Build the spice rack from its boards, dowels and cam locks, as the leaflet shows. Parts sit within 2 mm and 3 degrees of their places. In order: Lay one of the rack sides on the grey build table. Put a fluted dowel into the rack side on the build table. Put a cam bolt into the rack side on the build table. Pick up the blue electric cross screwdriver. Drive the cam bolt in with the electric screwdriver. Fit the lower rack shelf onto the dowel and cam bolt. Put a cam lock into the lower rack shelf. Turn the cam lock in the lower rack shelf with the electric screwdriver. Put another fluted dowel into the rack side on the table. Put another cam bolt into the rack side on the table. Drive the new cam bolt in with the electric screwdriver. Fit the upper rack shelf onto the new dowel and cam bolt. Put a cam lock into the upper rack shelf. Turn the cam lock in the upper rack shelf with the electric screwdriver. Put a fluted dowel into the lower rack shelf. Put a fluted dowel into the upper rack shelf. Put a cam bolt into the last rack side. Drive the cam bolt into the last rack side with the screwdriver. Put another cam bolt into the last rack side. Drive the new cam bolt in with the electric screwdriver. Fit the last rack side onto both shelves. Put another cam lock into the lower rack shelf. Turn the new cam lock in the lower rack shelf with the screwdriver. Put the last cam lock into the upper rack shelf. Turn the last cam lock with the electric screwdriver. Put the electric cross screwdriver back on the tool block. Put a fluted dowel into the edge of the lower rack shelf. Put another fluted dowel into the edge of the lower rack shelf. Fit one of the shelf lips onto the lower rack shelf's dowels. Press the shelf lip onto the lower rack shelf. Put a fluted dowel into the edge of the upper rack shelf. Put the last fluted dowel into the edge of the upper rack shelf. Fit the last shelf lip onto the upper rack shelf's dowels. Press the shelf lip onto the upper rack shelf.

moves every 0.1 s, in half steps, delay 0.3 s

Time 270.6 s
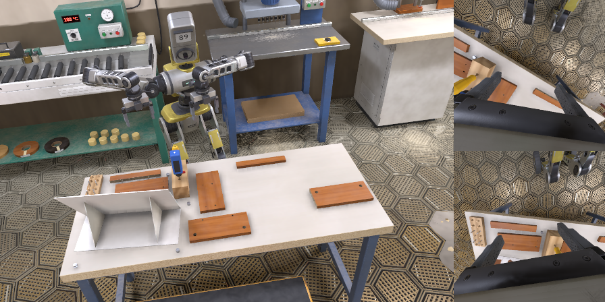C538 R383734619500600500589500545110e325692661 L458739631500600500589500545110e510694680

hold
R500496500 L500496500
R500486500e500486500 L500486500e500486500
R500472500e500472500 L500472500e500472500
R500462500e500462500 L500462500e500462500
R500452500e502456500 L500454500e498458500
R500450500e502454500 L500450500e498456502
R500456500e502458500 L500456500e500458500
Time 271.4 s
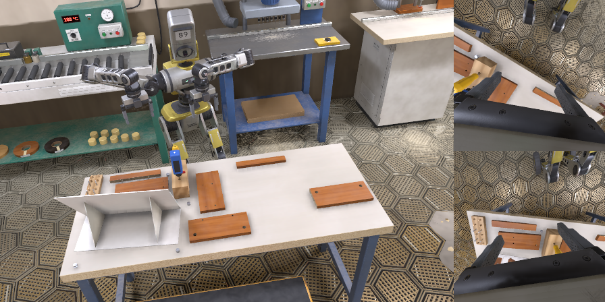C538 R383729619500600500589500545110e325688661 L458734631500600500589500545110e510691680

R500460500e500460500 L500460500e500460500
R500462500e500460500 L500462500e500460500
R500462500e500460500 L500462500e500460500
R500462500e500460500 L500462500e500460500
R500460500e500460500 L500460500e500460500
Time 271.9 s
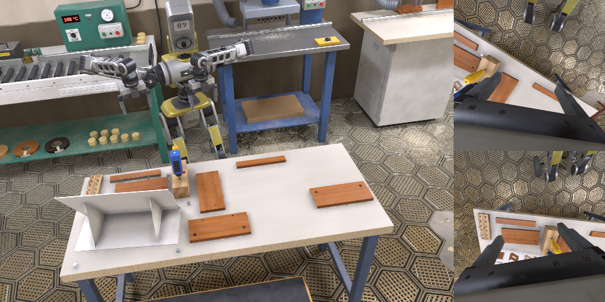C538 R383717619500600500589500545110e325676661 L458721631500600500589500545110e510679680

R500460500e500460500 L500460500e500460500
R500460500e500460500 L500460500e500460500
R500462500e500462500 L500462500e500462500
R500466500e498464500 L500466500e500464498
R500474500e496468497 L500474500e502466498
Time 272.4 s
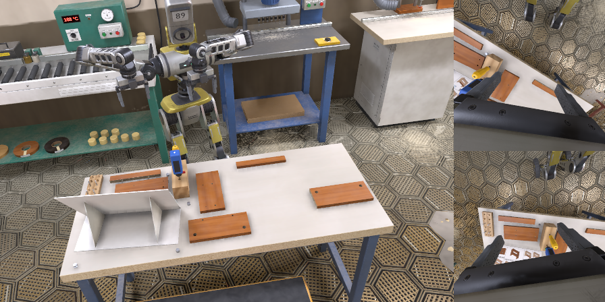C538 R383705619500600500589500545110e325665661 L458710631500600500589500545110e510667680

hold
hold
hold
hold
hold
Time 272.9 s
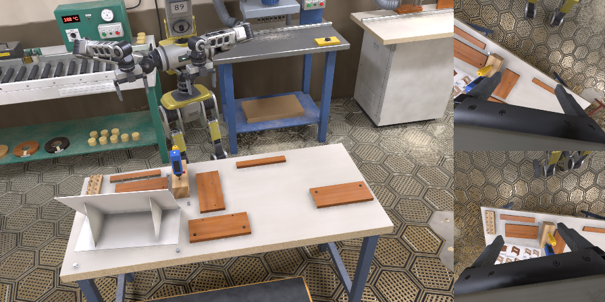C538 R383699619500600500589500545110e325657661 L458704631500600500589500545110e510659680

E500501
E508514
E521537
E533559
E535564
E526547
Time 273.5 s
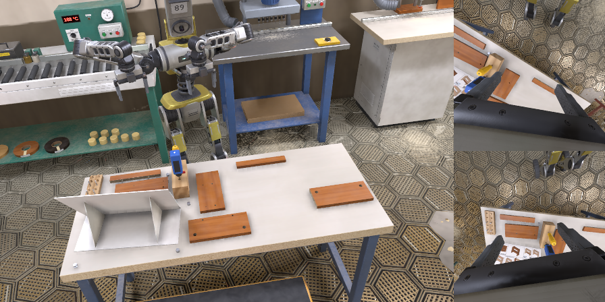C538 R383699619500600500589500545110e325657661 L458704631500600500589500545110e510659680

hold
hold
hold
hold
hold
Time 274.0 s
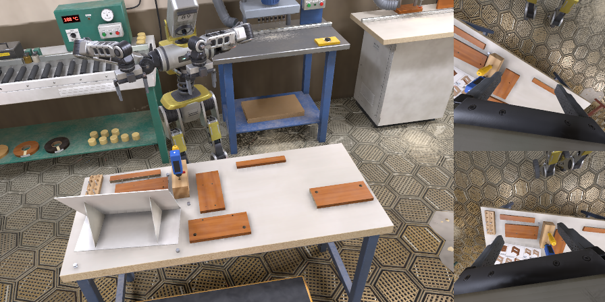C538 R383699619500600500589500545110e325657661 L458704631500600500589500545110e510659680

hold
R520500488496510481500 L521496502495496507500
R539498476493520463500 L545492505488494515500
R547496473496522455500 L569490509483490521500
R549496472496522454500 L584488515479486526500
R550496470496524454500 L598488518473484530500e615532596
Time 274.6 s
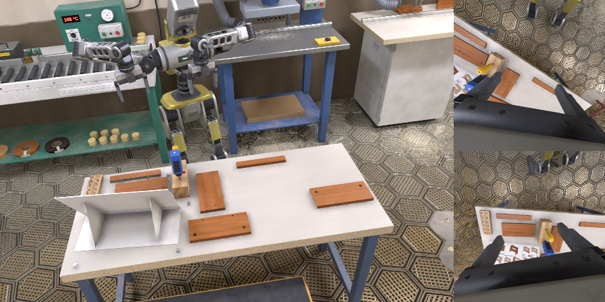C538 R385699617510599498591492540110e324658660 L462703631497600497589505546110e513659681

R549494472499522452500 L605486523470482534500e611542613
R549492472501520451500 L608484526470480534500e598554625
R550492470503520452500 L608486524468478533500e579562631
R549492467505520453500 L608486524467478535500e559564636
R549490467508518452500 L610484527467478537500
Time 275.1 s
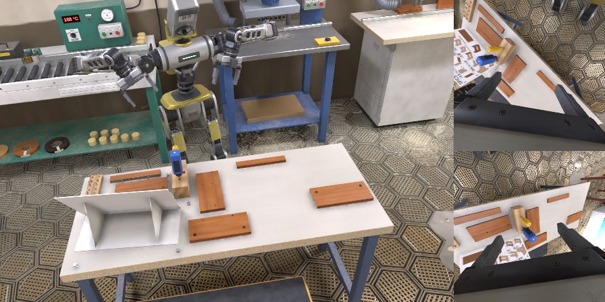C538 R399698609551585489585452521110e319675657 L487700636472591471575540553110e542667704

R551488468508516452500 L608484531467476535500
R551486466510514452500 L602486535466474532500
R549486467511512455500 L595486538467474530500
R540488473511510461500 L588488540470474527500
R524492483507504477500 L569490537475478520500
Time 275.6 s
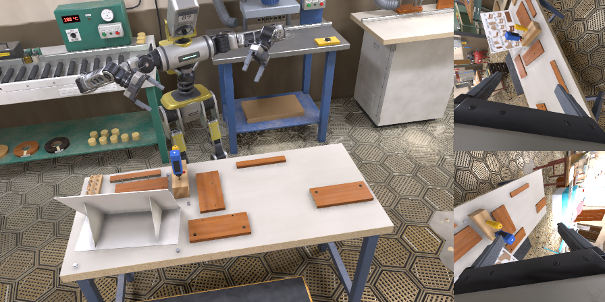C538 R413695600582555483556417504110e319696652 L517695644456564437544577547110e556684741

L549494529480484514500
R501500498 L526496516489490506500
hold
hold
hold
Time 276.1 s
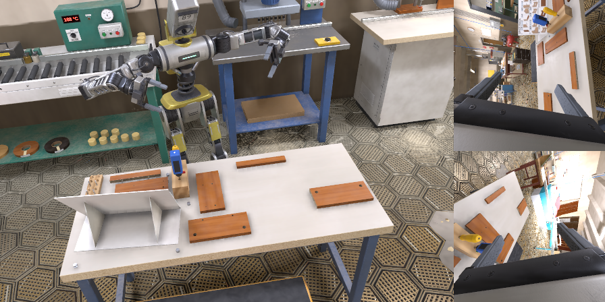C538 R420693596591536481536407495110e321703650 L536693653461537416519593532110e552691768

R494522487507504505500
R488546470515508510500
R479568455524514516500
R468586449533518521500
R460598448538524525500
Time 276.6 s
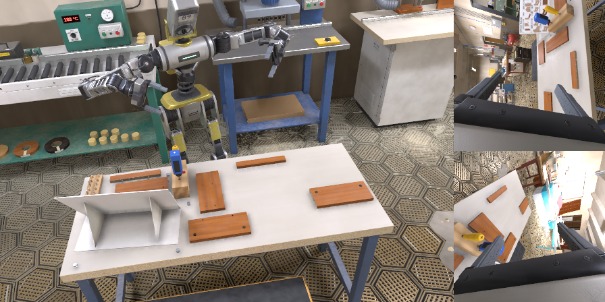C538 R420695594591538481537407493110e321703650 L536693654461536415518593532110e551691769

R457600451536528529500
R452598458535532533500
R448596463534534534500
R446594467532534534500
R443592470530536533500
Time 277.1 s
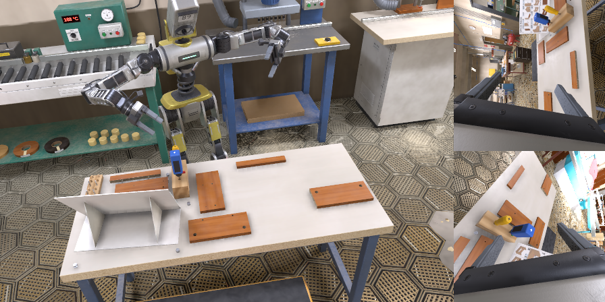C538 R409721580574564480551427454110e325706645 L536693653461536415518593532110e551691769

R442592473530536533500
R441590475528536534500
R440590477525538535500
R441590482525538535500
R441590486523538535500
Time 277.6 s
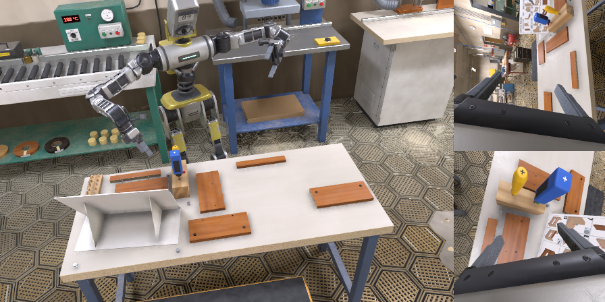C538 R394747571542589484547463420110e331711640 L536693654461536415518593532110e551691769

R443588487521536536500
R454588491516530530500
R468588494509520521500
R482578497505510510500
R494560500
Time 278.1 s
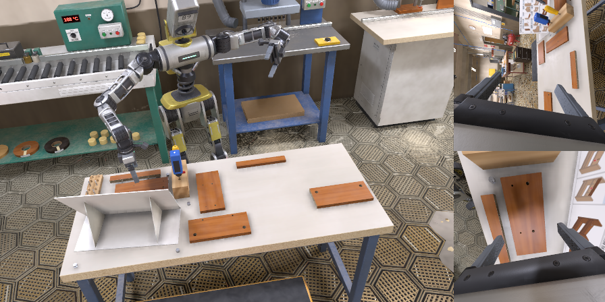C538 R378772567507600497521496402110e341717634 L536693654461536415518593532110e551691769

R500532500
R502510501
hold
hold
hold
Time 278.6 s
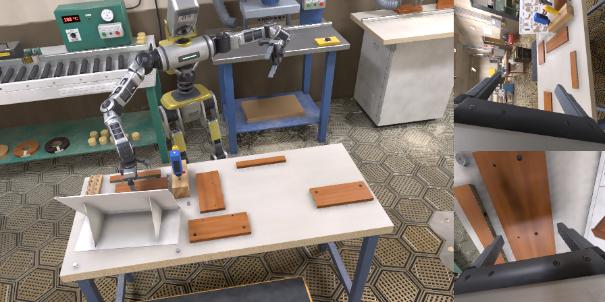C538 R374788566500600501515501401110e347722632 L536693653461536415518593532110e551691769

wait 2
R515500501506500500500
R530500501512500502500
R528506500512500502500
R517510500508500501500
R506514500
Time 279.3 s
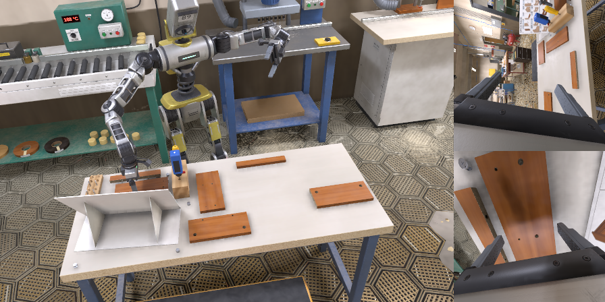C538 R377788567500600504515504401110e349723632 L536693654461536415518593532110e551691769

R502516501
R500514500
R499510502
R498506506
R499502508
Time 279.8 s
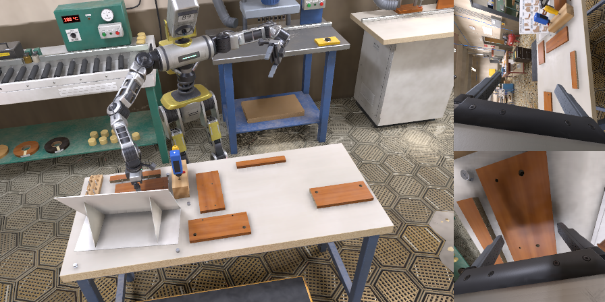C538 R380791567499600509515509401110e356724629 L536693654461536415518593532110e551691769

R500500506
R499500504497502501500
R499504504494502500500
R499506504492500499500
R499506504492500499500
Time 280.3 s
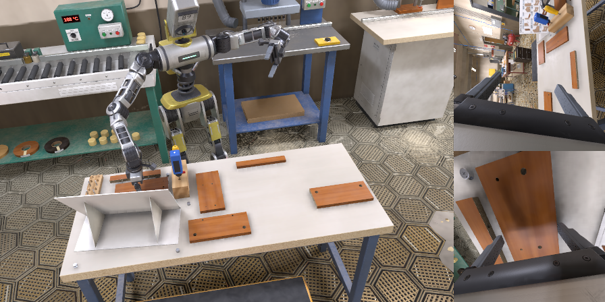C538 R380793568499600508515508401110e355725629 L536693653461536415518593532110e551691769

R499506502492500499500
R499508502
R500512500
R500516500
R500514500
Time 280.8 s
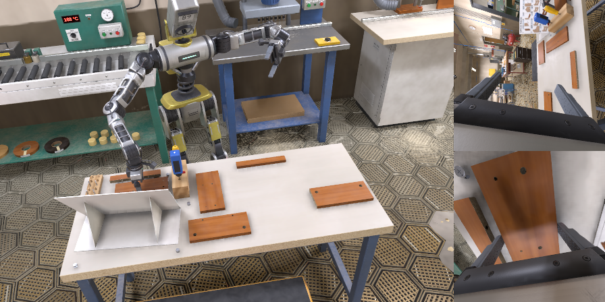C538 R380794569500600500514501401110e350725632 L536693654461536415518593532110e551691769

hold
hold
hold
R500504500500500500490
R500504500500500500490
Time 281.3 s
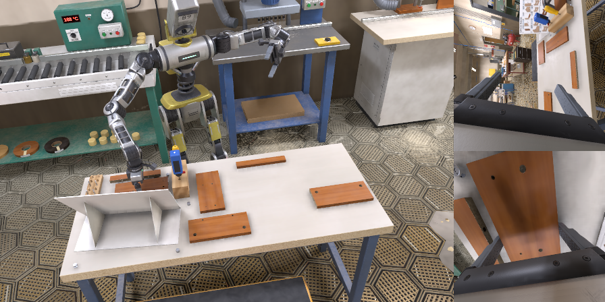C538 R379796568500600500514500401110e350726632 L536693654461536415518593532110e551691769

R502504501500500500490
hold
R502498501
R500484500
R499462502
R499436502499500497500
R500414506497500492500
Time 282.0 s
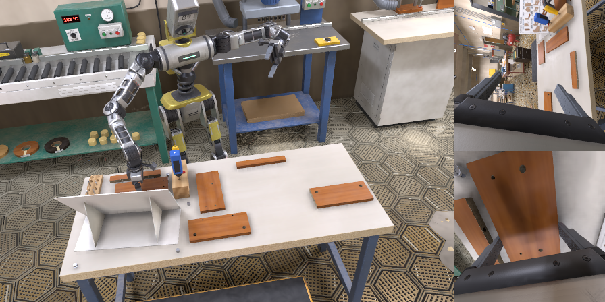C538 R380795569499600500514500401110e350726633 L536693653461536415518593532110e551691769

R497396514494502483500
R497386518491506473500
R502380518491508469500
R512376513491512467500
R524376505493518463500e465466523
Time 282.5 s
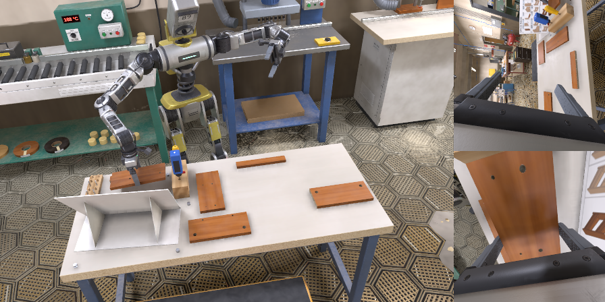C538 R379777570506600497513497401110e341719635 L536693653461536415518593532110e551691769

R540380496492524459500
R556388489493530457500
R568394485493532457500
R577400484492534459500
R576404491490534458500
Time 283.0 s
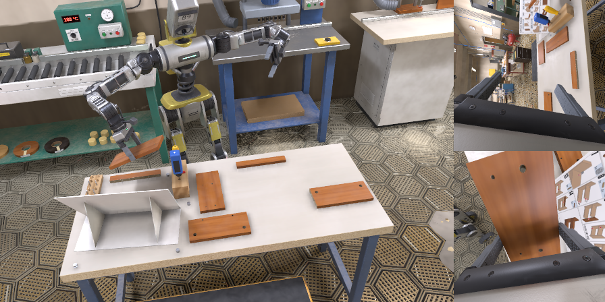C538 R386741573541590484492486401110e328708642 L536693653461536415518593532110e551691769

R572406497489532455500
R557406507489530455500
R541408516489528455500
R522418521490524460500
R505432526491518467500
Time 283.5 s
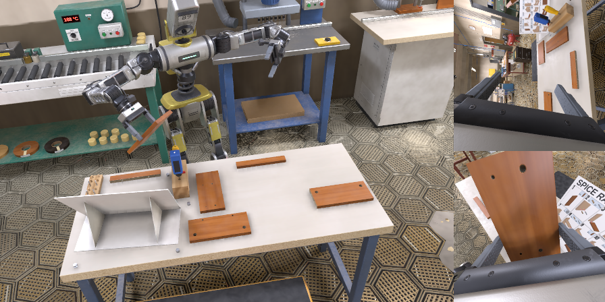C538 R406714570564565460455490411110e327706643 L536693653461536415518593532110e551691769

R498456521496510477500
R500480511497504490500
hold
hold
hold
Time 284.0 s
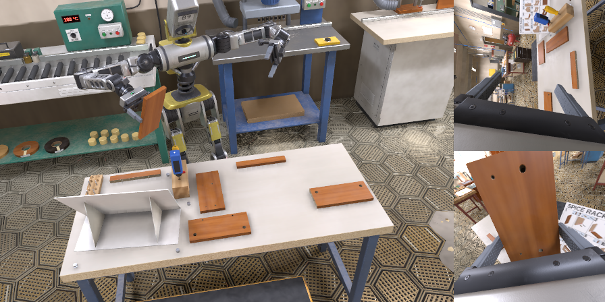C538 R410697576572541445439500421110e318691653 L536693654461536415518593532110e551691769

B503500504
B513500518
R503500497 L503502499 B526501535
L505504498 B537502550
L505504498 B543502558
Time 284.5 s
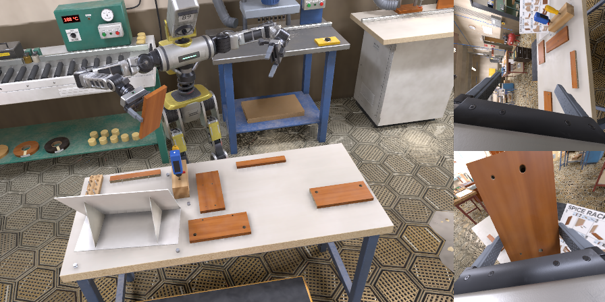C538 R412697575573541445440500420110e319690653 L537692654462536415518593532110e551691769

B544502560
B540502555
B532502543
B519501526
B506500509
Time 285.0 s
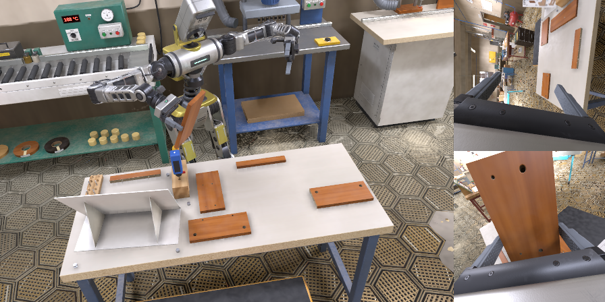C538 R455697556582541461457500410110e345691617 L562693659480537409511593535110e551691775

R492494504 L493496502
hold
hold
hold
L500500500
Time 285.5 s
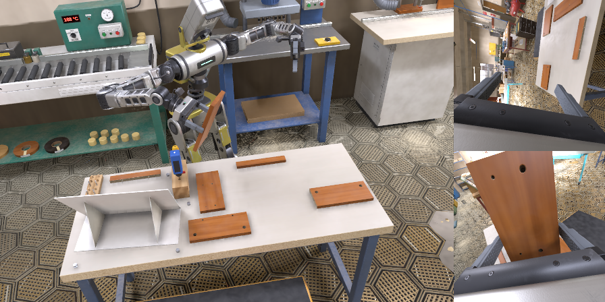C538 R469697552585541466463500407110e360690602 L569693663486536408509593536110e551691778

hold
hold
R509522504492490507500
R518548509486478515500
R527568510482470521500
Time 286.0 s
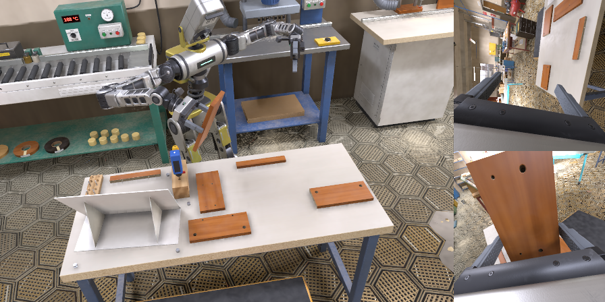C538 R469697553585541466463500407110e359690603 L569693662486536408509593536110e551691778

R532576511476464525500
R533582512477462528500
R530580513476462529500
R529578512476460529500
R529576512477460530500
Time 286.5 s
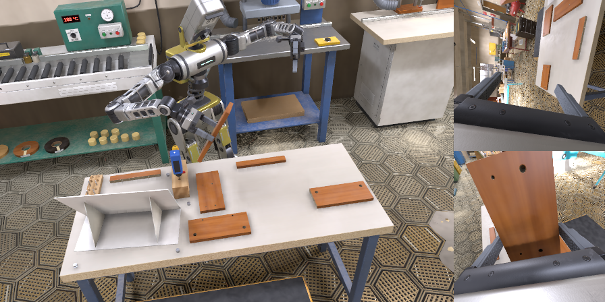C538 R475713555583552480490479403110e367705597 L569693662486537408509593536110e551691778

R527574510478460529500
R526574509478458529500
R524572508480458530500
R524570508481458528500
R522568507481458528500
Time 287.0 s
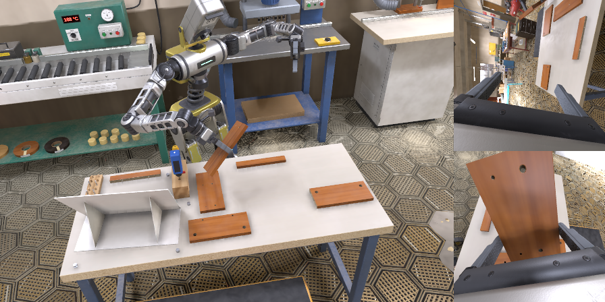C538 R483733558571570495531463412110e382717591 L569693662486537408509593536110e551691778

R520568507481458528500
R520566507482458527500
R520566507484456528500
R519566504484456528500
R518564503485456526500
